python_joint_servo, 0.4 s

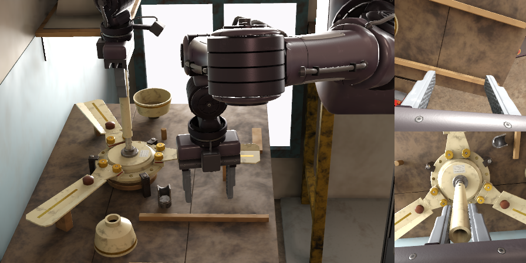R joints 117 17 -120 84 -72 27 154, 543 -94 230, 0 0 -100, 0 100 0, 22. L joints 112 47 -121 132 -69 1 -88, 347 170 143, 0 -1 -100, -98 -18 0, 67. Torso joints 754. Base. Camera 290 1168 861, 6 -86 -50, -100 -6 -3
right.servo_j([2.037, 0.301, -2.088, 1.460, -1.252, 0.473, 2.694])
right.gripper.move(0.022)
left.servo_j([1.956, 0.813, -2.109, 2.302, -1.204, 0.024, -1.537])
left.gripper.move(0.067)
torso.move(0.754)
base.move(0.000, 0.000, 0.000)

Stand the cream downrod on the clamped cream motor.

right.servo_j([2.018, 0.300, -2.092, 1.458, -1.241, 0.458, 2.695])
right.gripper.move(0.010)
